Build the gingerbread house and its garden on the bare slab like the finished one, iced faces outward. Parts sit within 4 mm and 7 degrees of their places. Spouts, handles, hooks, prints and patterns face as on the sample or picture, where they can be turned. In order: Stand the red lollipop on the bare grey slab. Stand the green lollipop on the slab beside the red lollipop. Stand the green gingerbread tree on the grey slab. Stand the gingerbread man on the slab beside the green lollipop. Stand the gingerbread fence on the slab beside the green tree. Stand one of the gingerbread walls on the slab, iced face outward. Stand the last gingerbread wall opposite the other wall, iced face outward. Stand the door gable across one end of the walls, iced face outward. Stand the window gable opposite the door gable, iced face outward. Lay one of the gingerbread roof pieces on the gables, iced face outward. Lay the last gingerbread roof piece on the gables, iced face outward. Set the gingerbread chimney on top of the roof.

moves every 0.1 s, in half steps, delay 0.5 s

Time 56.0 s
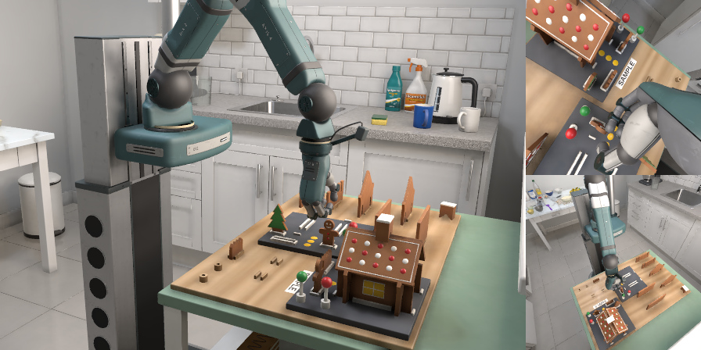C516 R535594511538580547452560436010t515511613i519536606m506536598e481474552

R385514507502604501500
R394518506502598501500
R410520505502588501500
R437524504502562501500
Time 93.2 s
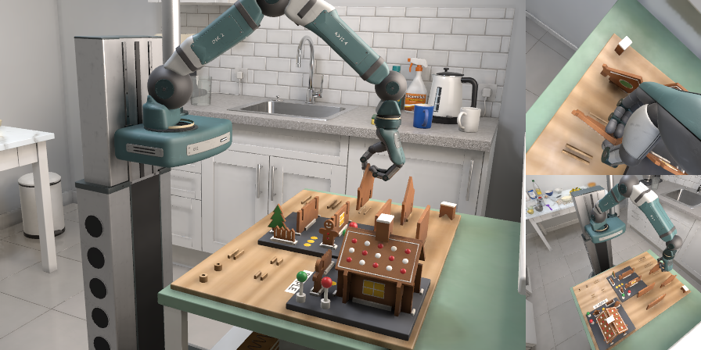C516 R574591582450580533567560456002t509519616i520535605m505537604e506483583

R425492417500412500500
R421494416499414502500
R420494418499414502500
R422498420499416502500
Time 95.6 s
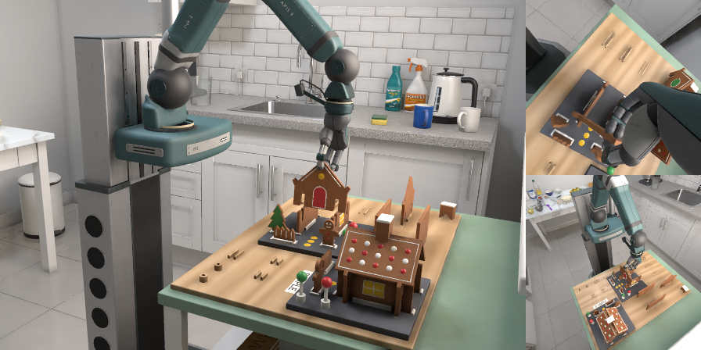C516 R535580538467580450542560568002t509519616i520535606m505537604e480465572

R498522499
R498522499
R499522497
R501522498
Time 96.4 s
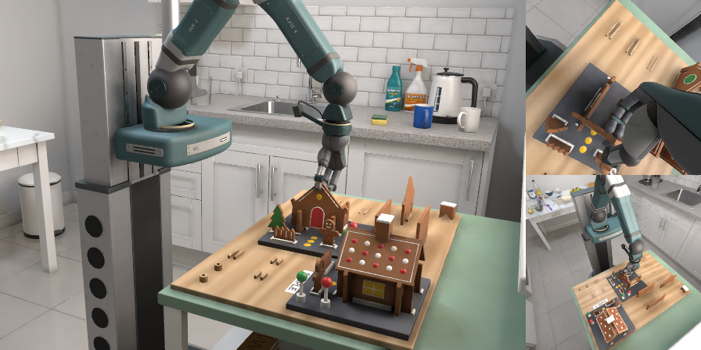C516 R534592537467580450542560568002t509519616i520535606m505537604e486470568

hold
Rt500501499
R500498500t500499500
Rt500500503i500502501
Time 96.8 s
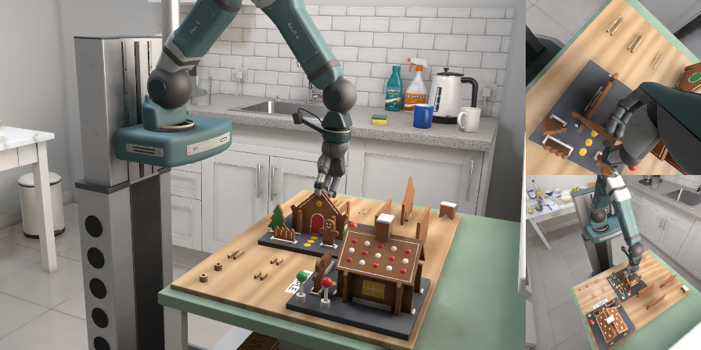C516 R535595537467580450542560568002t509519616i520535605m505537603e488471567

Rt500498505i500504502
Rt498493506i501517504m500500492
R500496500t503480506i499537506m501502481
R500488500t505483504i498538508m501503481
R500476500i497529505m500504486
R500460500t504500499i496514501m500504491
R500448500t503505499m500502495
R500452500t502506497m500502497
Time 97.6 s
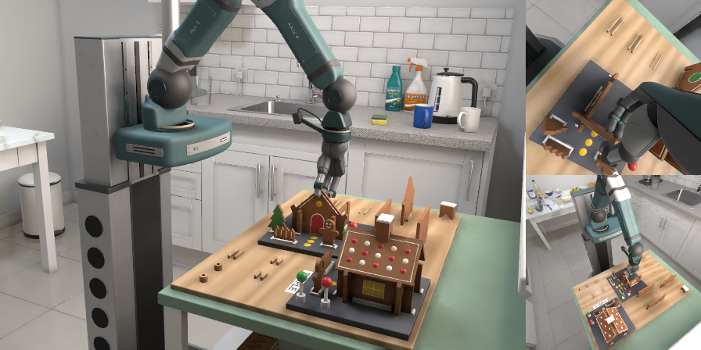C516 R534595537467580450542560568009t508515621i520541608m505536601e488471567

R498466499t500508492m500502497
R500484500t498507490
Rt499504492
R500500500t500501496
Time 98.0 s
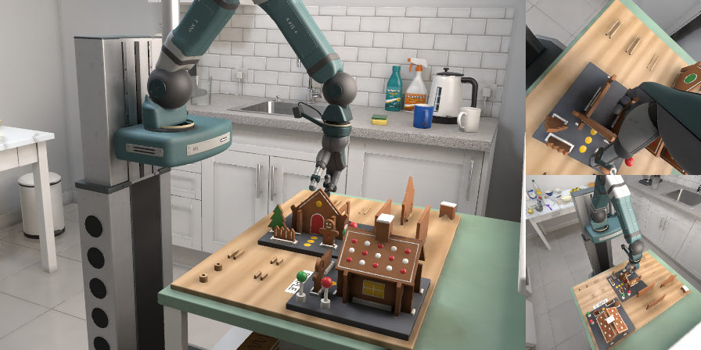C516 R535590537467580450542560568046t513499625i518581615m506540579e486469569

hold
Rt501500499i505494503m500495501
Rm500497503
Ri505492502m500498504
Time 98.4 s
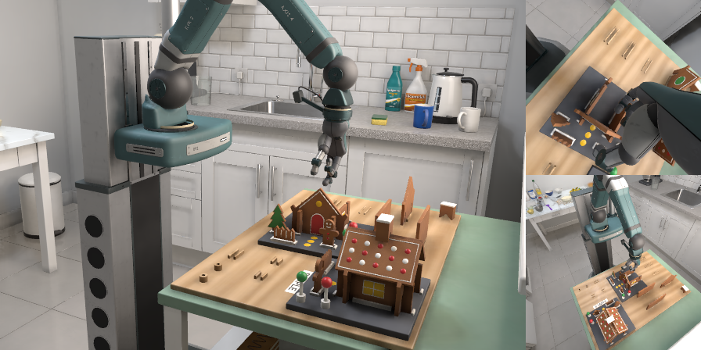C516 R534583537467580450542560568038t515509618i516582615m506543575e482466570

Ri503490500m500499505
Ri502490500m500499505
Ri501490499m500498505
Ri500490498m500498504
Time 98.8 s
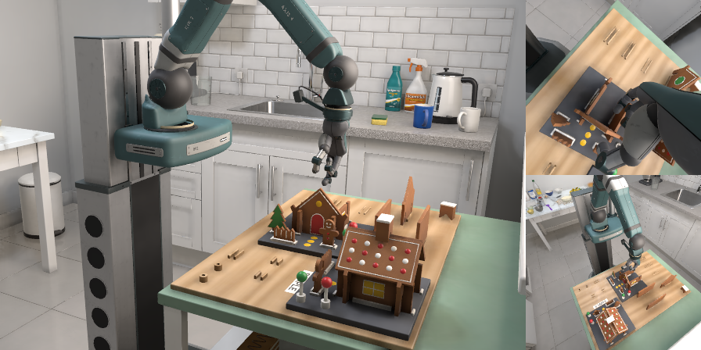C516 R534583537467580450542560568034t515511613i519580616m506541575e482466570

Ri499490498m500498504
Ri499490498m500499505
Ri499490497m499499505
Ri499490497m499499505
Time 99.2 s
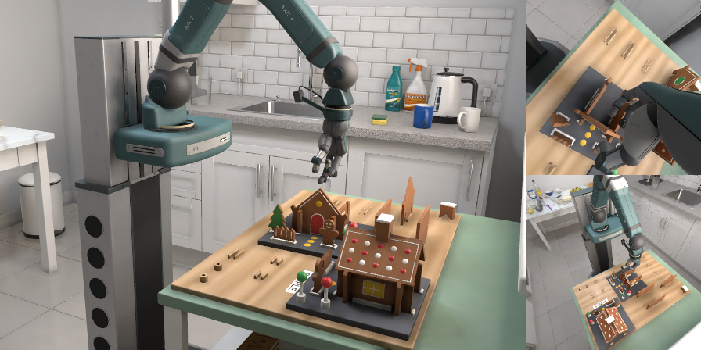C516 R534583537467580450542560568028t515511613i523568617m506539581e482466570

Ri499490496m500500505
Ri499490496m500500505
R502500501500498500500i499490495m500500505
R510500508500490500500i499491495m500500505
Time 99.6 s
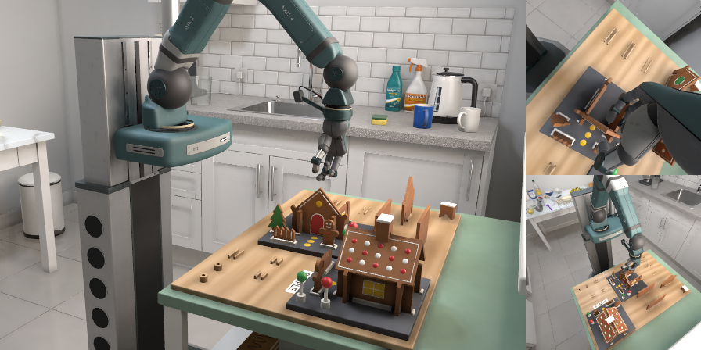C516 R534583537467580450542560568020t515511613i522555615m506537588e482466570

R523500519500480500500i500493496m500500505
R544500532500466500500i499496497m500500505
R559502544500454500500m500500504
R573504553500442500500
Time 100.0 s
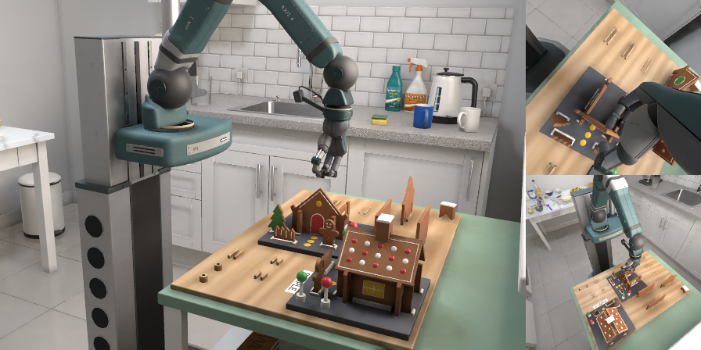C516 R534583537467580450542560568013t515511613i520542610m506536594e482466570

R580502555501436498500
R582502556501434498500
R583502554501434498500
R583502554501432498500
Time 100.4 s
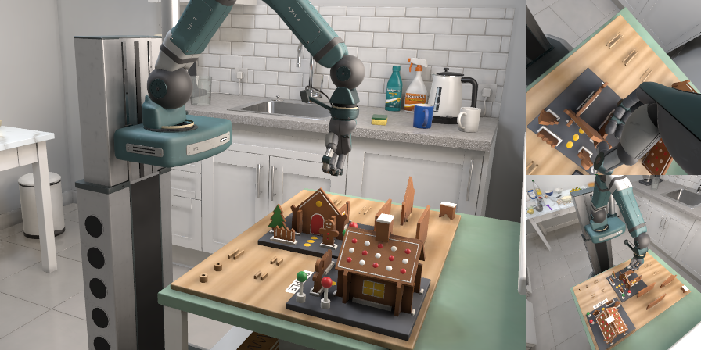C516 R541583541476580445529560574009t515511613i520534605m505536601e484467572

R584502552501434498500
R584504550501434498500
R584504550501434498500
R579502546501438498500
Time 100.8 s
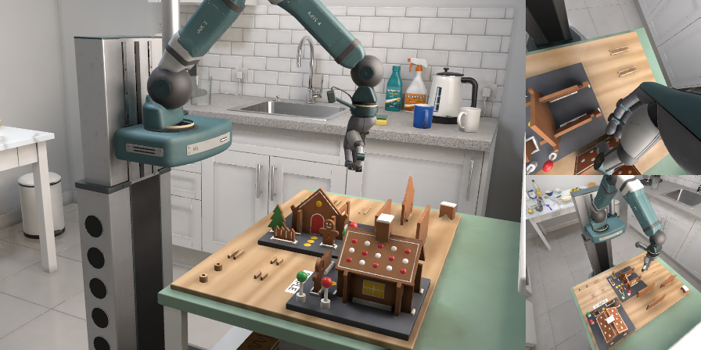C516 R559583553504580440493560580009t515511613i519534605m505536602e492471577

R571502539501444498500
R554502529501458498500
R536502519501472498500
R518498508501486498500
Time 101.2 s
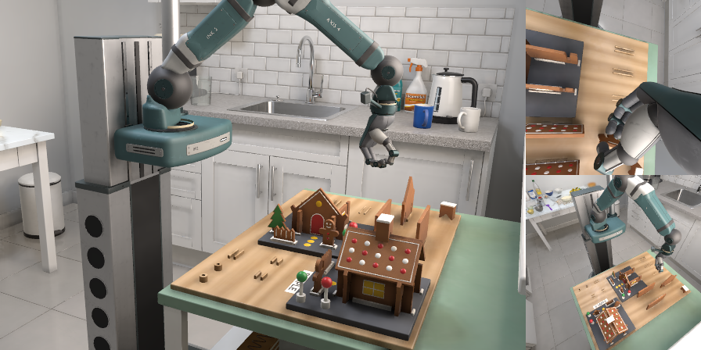C516 R577584564531580449457560568009t515511613i519534605m505536602e500478582

R506498502
R500500500500500500500
hold
R500502500
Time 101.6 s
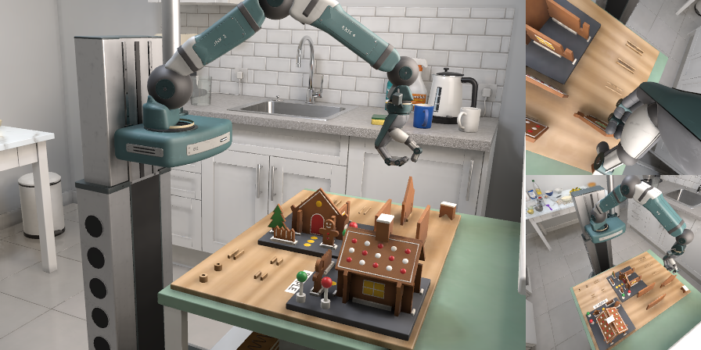C516 R591584572547580463437560549009t515511613i519534605m505536602e507485585

R499516497
R499534497
R499552497
R500560500
R500550500
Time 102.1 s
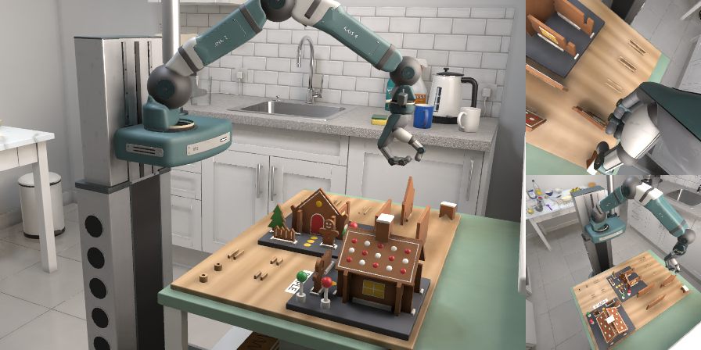C516 R593584573549580465435560546009t515511613i519534605m505536602e509486586

R500534500
R498518499
hold
hold
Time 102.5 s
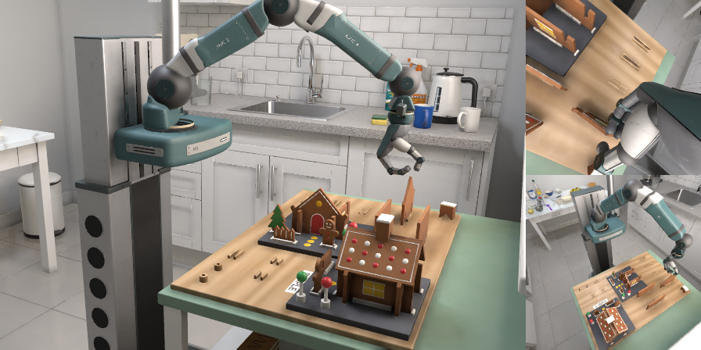C516 R593592573549580465435560546009t515511613i519534605m505536602e510489585

hold
hold
Rt495504500
Rt493507500
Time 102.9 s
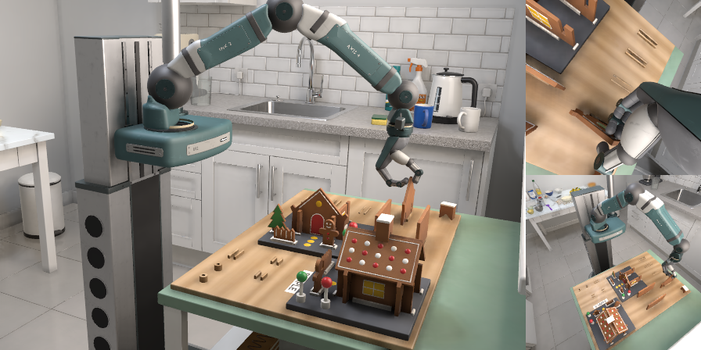C516 R593599573549580465435560546009t515511613i519534605m505536602e513492585

hold
Rt497506500
Rt498506500i500500501m500501501
Rt499506500
Rt499506500
Rm500499500
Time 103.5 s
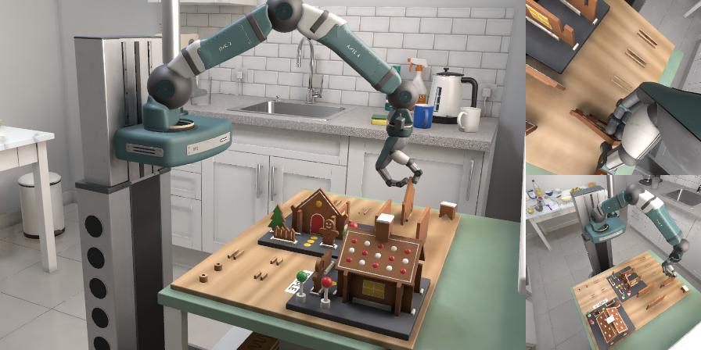C516 R593599573549580465435560546005t510515613i519534605m505536603e513492585

Rt499503499
hold
hold
R500490500
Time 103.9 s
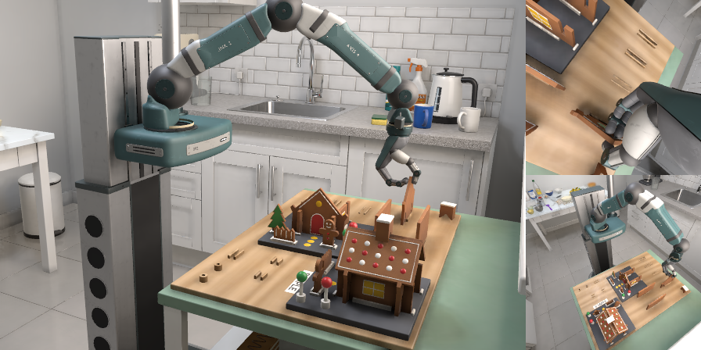C516 R593598573549580465435560546003t509518615i519535606m505537603e513492585

R496476499500504500500
R477462494500524500500
R451456488500546500500
R428456482500566500500
R415460477500580500500
R408464473500590500500
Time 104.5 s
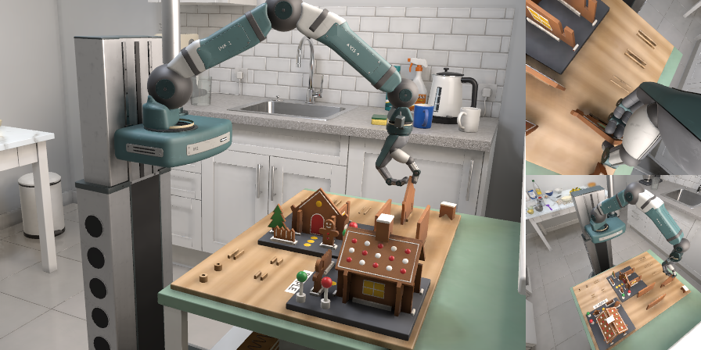C516 R593597573549580465435560547002t508519616i519535606m505537604e513492585

R407464468501592503500
R410464467501590503500
R412466466499590502500
R417470465500586500500
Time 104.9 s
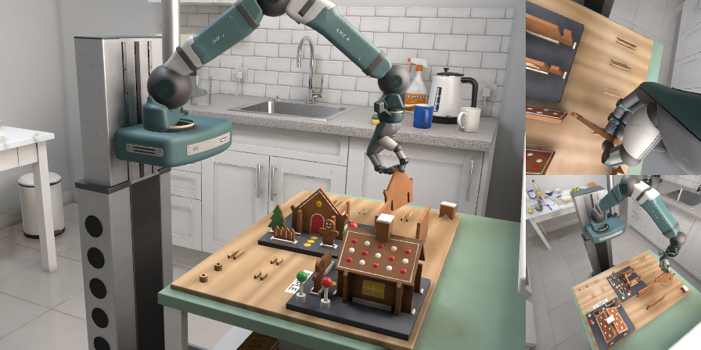C516 R581588570534580450456560566002t508519616i519535606m505537604e506483585

R423476465500580500500
R444492472499560502500
R465508484501536503500
R486510493499516502500
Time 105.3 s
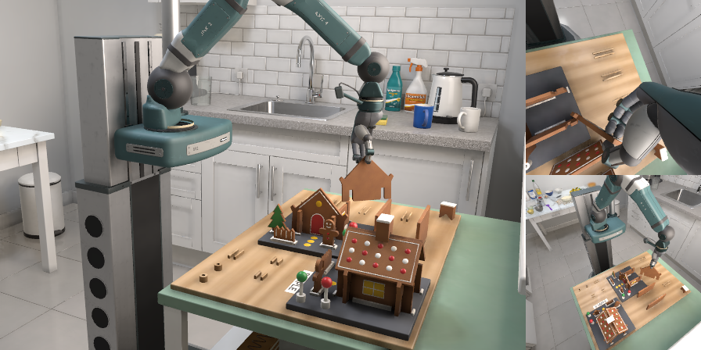C516 R561581563497580440505560580002t508519616i519535606m505537604e494472582

R494504498500506500500
hold
R500500500
R501500503
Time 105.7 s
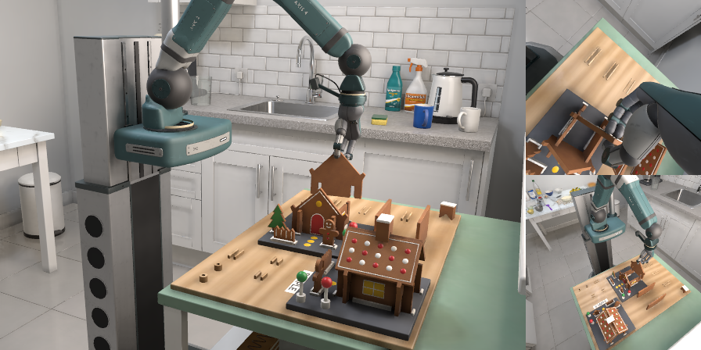C516 R546578556468580449543560568002t508519616i519535606m505537604e484466579

R502500513499496502500
R502500524501492503500
R502500520
hold
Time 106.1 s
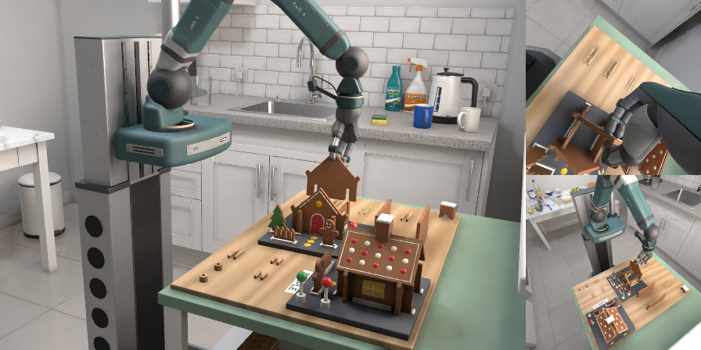C516 R544579556466580451546560565002t508519616i519535606m505537604e484466578

hold
hold
R498508499500498500500
R499520497
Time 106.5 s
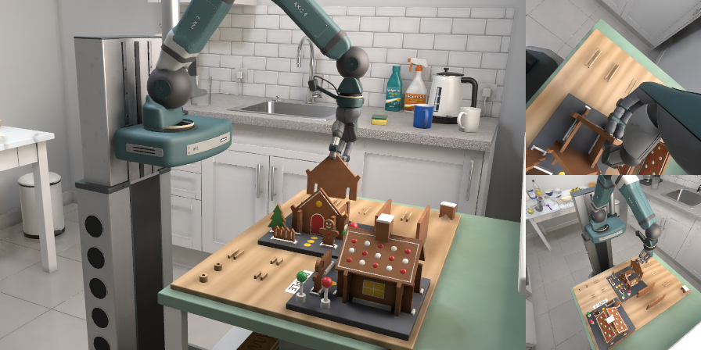C516 R545579559467580450543560567002t508519616i519535606m505537604e484466579

R499530496
R499536496
R499532496
R499528497
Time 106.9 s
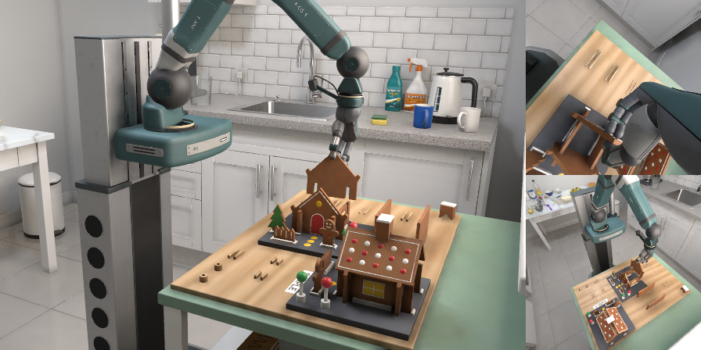C516 R545579559467580450543560567002t508519616i519535606m505537604e484466580

R499524497
R499524497
R499522496
R499522497
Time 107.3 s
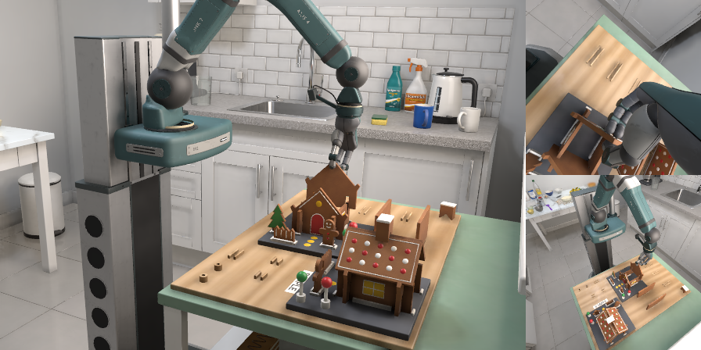C516 R544585559467580449542561568002t508519616i519535606m505537604e487468579

R499522497
R499520497
R501512498
R500506500
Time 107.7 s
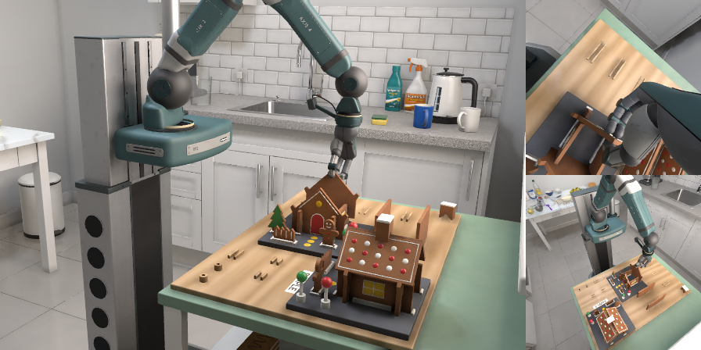C516 R544590558467580449542561568002t508519616i519535606m505537604e490470578

hold
hold
Rt500502499
Rt500501500
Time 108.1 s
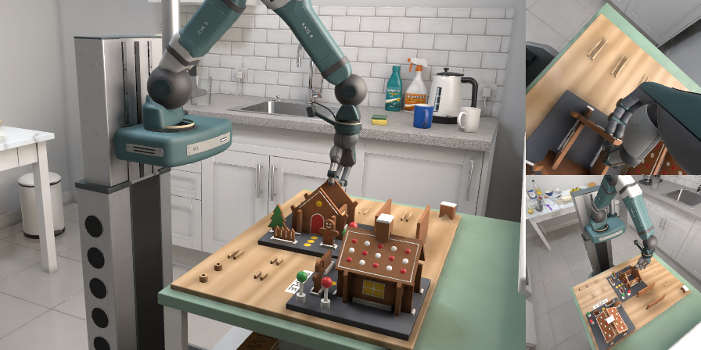C516 R544595557467580449542560568002t508519616i519535606m505537604e492472577

Rt500499502i500501500
R500498500t499499505i500503502
Rt500497505i501505502
R500496500t503483507i502528505m500500488
R500488500t504479505i500540509m501503480
R500476500t504486502i497532507m501504481
R500460500t505497499i496522502m500504488
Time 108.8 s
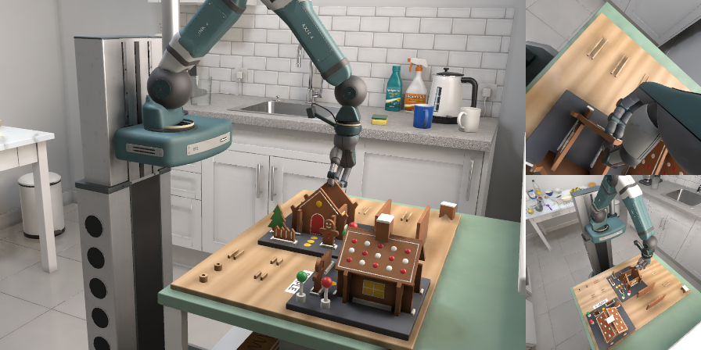C516 R544595557467580449542560568003t508518617i519535606m505537604e493472577

R500448500t504504499i496510499m500504491
R498452499t502506499
R498466499t501507495m500502497
R501482498t498508491m500501499
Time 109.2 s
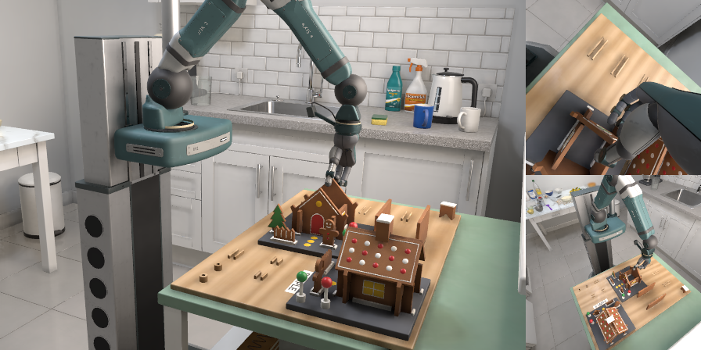C516 R544594558467580449542560568031t510502625i521561613m506537591e492472577

Rt498506490m500501499
R500500500t500503493
hold
hold
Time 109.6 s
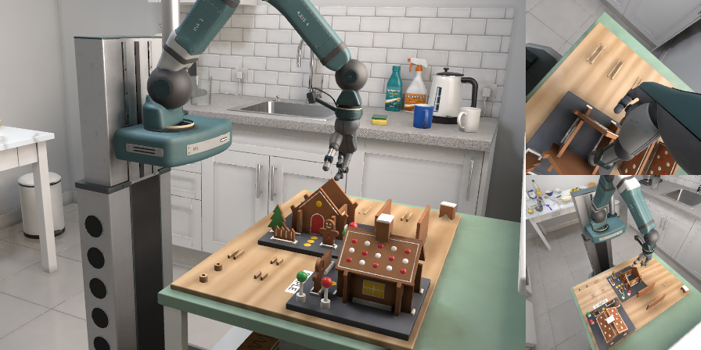C516 R544585558467580449542560568045t515502624i516582615m506542576e487468578

hold
Rt501499501i499502501m500500501
Rt501495505i500507506m499501511
Rt502488509i502515509m498512532
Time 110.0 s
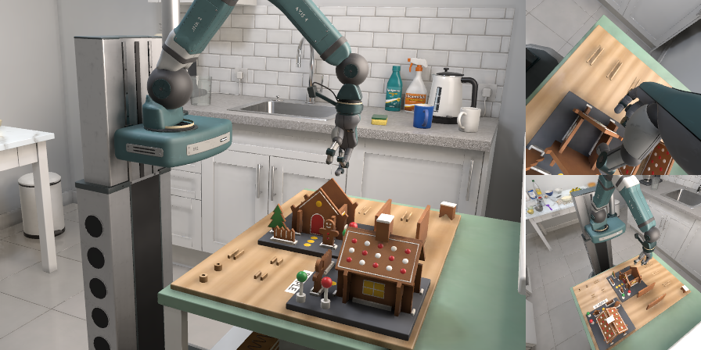C516 R544582557467580449542560568037t514511614i516582615m506543574e486467579

Rt501482508i504519507m498541546
Rt499483504i506514503m499554537
Rt499490501m500544516
Rt500497500m500527502
Rt500499500m500513500
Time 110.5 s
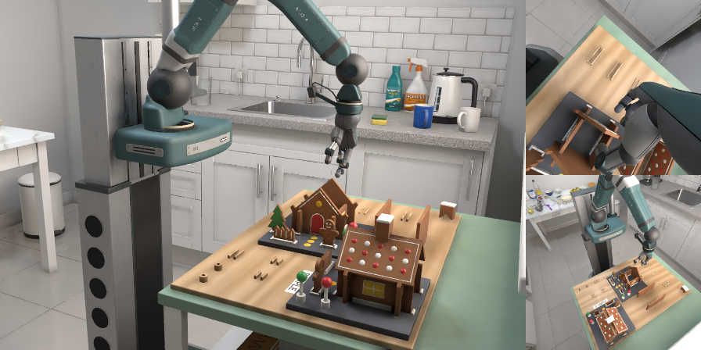C516 R544583557467580449542560568043t516507617i515588619m506543582e486467579

hold
Rm500502500
R506500496499506496500t500517501i500485501m500488499
R514502490499518491500t500517501
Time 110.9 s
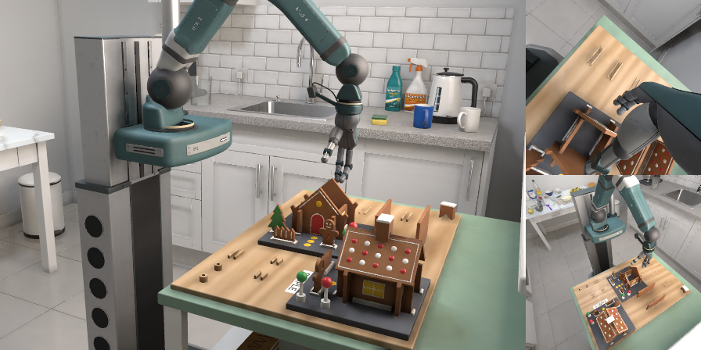C516 R544583557467580449542560568096t515489623i521606624m504597625e486467579

R526506479497538484500t500514500i500488500m500488500
R540510469496558473500t500512500i500489500m500487501
R552512459498576463500t499514500i500488500m500488500
R559510452502586458500t500514500i500488500m500488500
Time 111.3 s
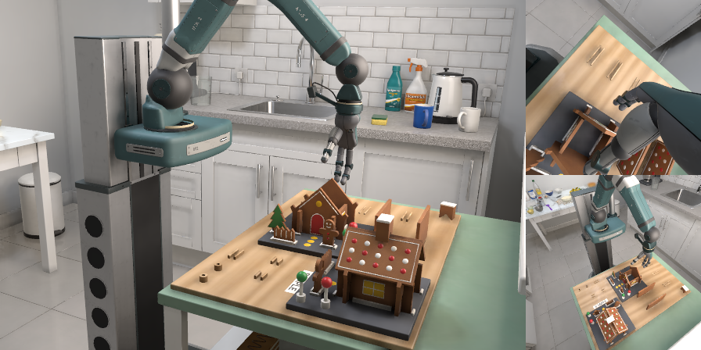C516 R544583557467580449542560567096t515489623i521605625m504606626e486467579

R562510449507590454500t500511500i500488500m500488500
R561512447511588451500t500509500i500488500m500488500
R556512447513584450500t500508500i500494500m500488500
R550510452517576451500t500502500i500495500m500495500
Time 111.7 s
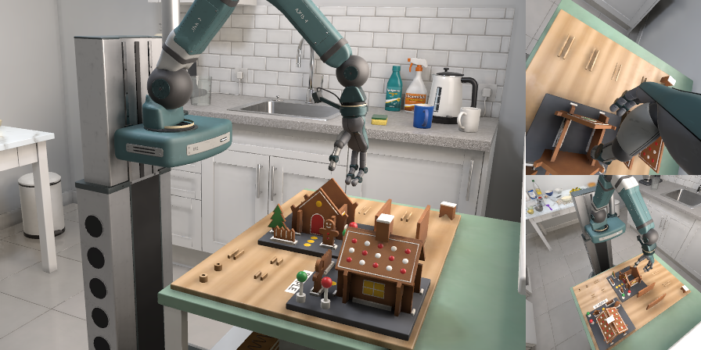C516 R551584553464584459569554548062t515509624i521585626m504588626e486468577

R539508460517562457500t500503500m500496500
R526508473513542468500t500506499i500493499m500498499
R517504482507524479500t500502500i500499500m500498500
R507502492503510491500
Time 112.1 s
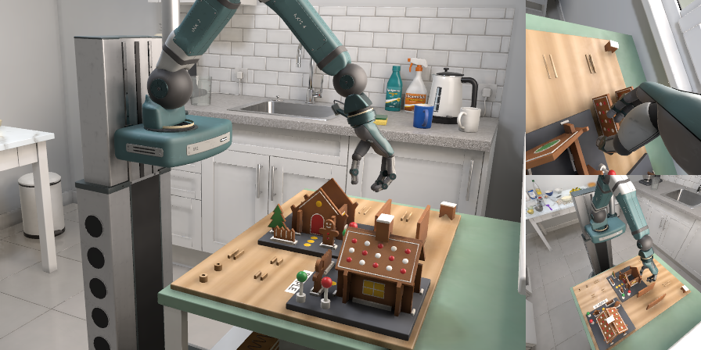C516 R564587544475596485597525496033t515523624i521570626m504572625e487469573

hold
hold
Rt500499500
R500506500
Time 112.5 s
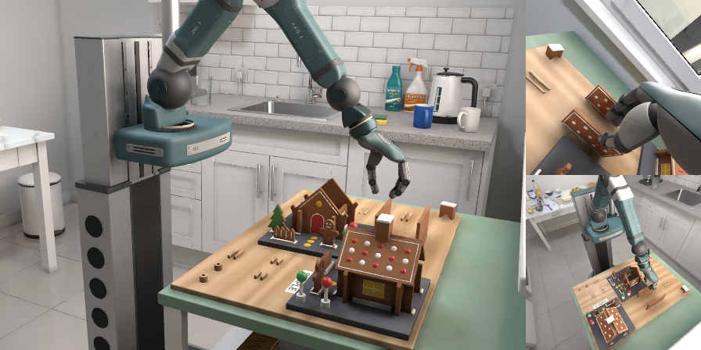C516 R572589537498600502591502459022t515529624i521564625m504567625e489471569

R500518500
R498532499
R498540499
R498540499
R500532500
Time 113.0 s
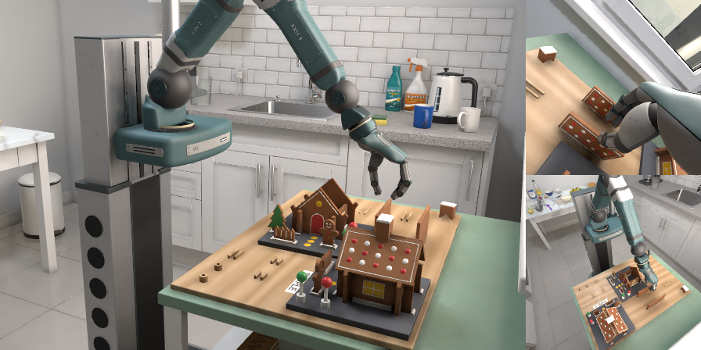C516 R573589537501600502590500457024t515528624i521566626m504566625e490472568

R500520500
R500508500
hold
hold
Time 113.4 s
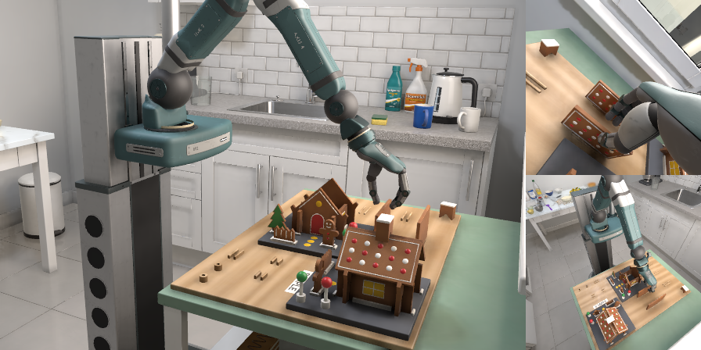C516 R572596537501600502590500457024t515527624i521566626m504566625e493475567

Rt500505500i500494500m500495500
hold
Rt500505500i500494500m500494500
Rt500504500i500494500m500494500
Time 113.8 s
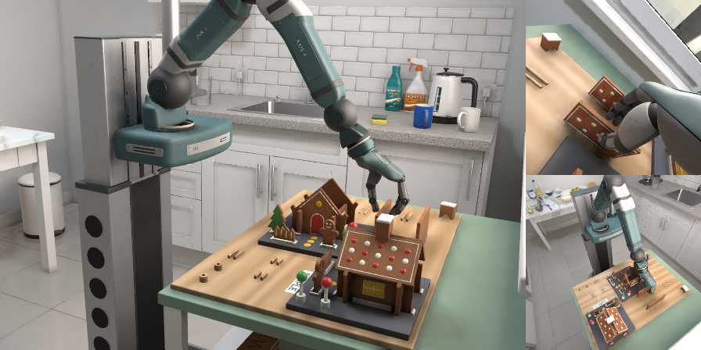C516 R572600537501600502590500457024t515527624i521566626m504566625e495477566

Rt500504500i500494500m500494500
Rt500504500i500493500m500494500
Rt500504500i500493500m500494500
Rt500501500i500497499m500499500
Rt501506498i499496498m500499499
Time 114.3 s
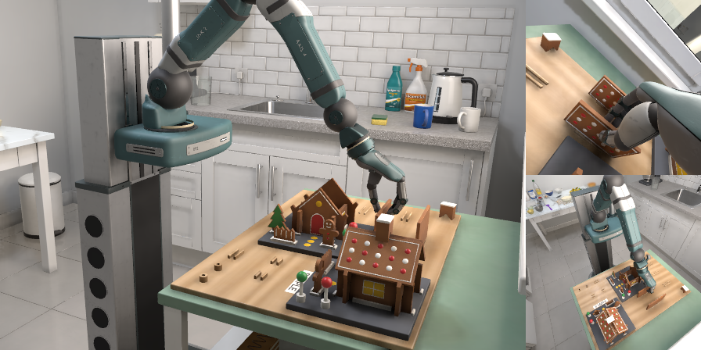C516 R572600537501600502590500457014t515532624i521560626m504561626e495477566

Rt501512496i499494497m500498498
Rt502516494i499494496m500497497
hold
Rt501514495i499493496m500498499
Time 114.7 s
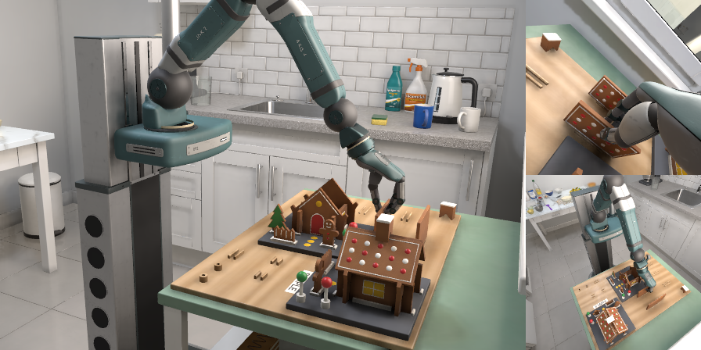C516 R572600537501600502590500457005t515535625i522554627m504555626e495477566

Rt501512496i499491496m500497499
R500494500
R500482500
R497464501501500503500
